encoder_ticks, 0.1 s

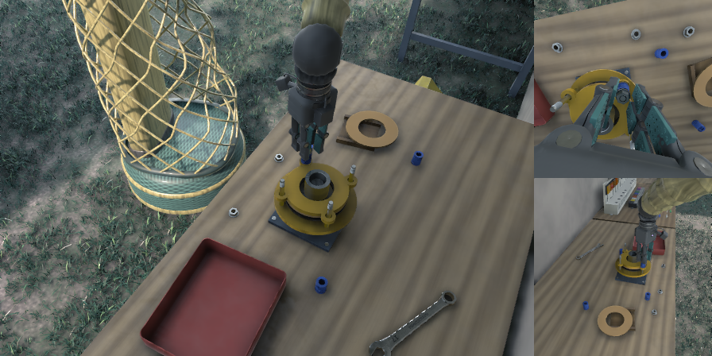R joints 101 -4 -61 102 -96 61 134, 594 -639 151, 0 1 -100, 74 68 0, 24. Torso joints 769. Camera 627 -1288 815, -12 63 -77, 98 18 0
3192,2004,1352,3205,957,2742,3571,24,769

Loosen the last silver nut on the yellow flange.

3191,2004,1350,3205,958,2744,3611,0,769
